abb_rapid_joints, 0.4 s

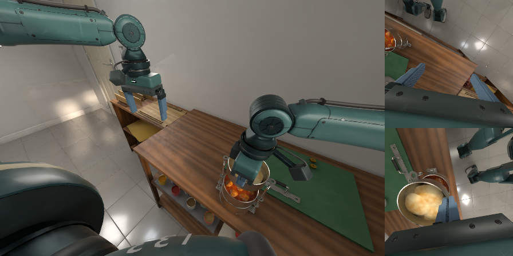R joints 100 20 -91 114 99 -89 18, 343 -16 217, 0 0 -100, -97 24 0, 3. L joints -21 127 34 110 124 -85 36, 388 309 334, 0 0 -100, 0 100 0, 110. Torso joints 425. Base. Head 23 37. Camera 109 34 547, 73 31 -61, 39 -92 0
T_ROB_R: MoveAbsJ [99.6,20.0,-90.9,114.3,99.0,-88.6,18.3], vmax, fine, tool0;
T_ROB_R: g_MoveTo 3.3;
T_ROB_L: MoveAbsJ [-21.2,126.5,33.8,110.0,124.3,-85.4,36.1], vmax, fine, tool0;
T_ROB_L: g_MoveTo 110.0;
Set_torso [425.1];
Set_base [0.0,0.0,0.0];
Set_head [22.9,37.3];

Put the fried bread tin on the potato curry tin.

T_ROB_R: MoveAbsJ [98.0,19.6,-92.6,114.9,96.3,-87.3,19.1], vmax, fine, tool0;
T_ROB_R: g_MoveTo 0.0;
